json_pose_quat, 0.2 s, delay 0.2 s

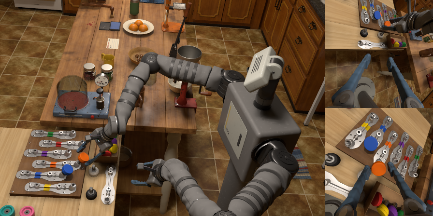R 690 -203 32, 56 -12 -82, 43 -81 41, 55. L 484 10 122, 40 -59 -70, -45 -80 40, 53. Camera 712 994 1346, -22 -73 -65, -97 21 9
{"right": {"position": [0.690, -0.203, 0.032], "rotation": [0.145, 0.913, 0.276, 0.262], "gripper": 0.055}, "left": {"position": [0.484, 0.010, 0.122], "rotation": [0.272, 0.908, -0.166, 0.273], "gripper": 0.053}}

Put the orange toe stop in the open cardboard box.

{"right": {"position": [0.690, -0.203, 0.030], "rotation": [-0.021, 0.922, -0.249, 0.297]}}
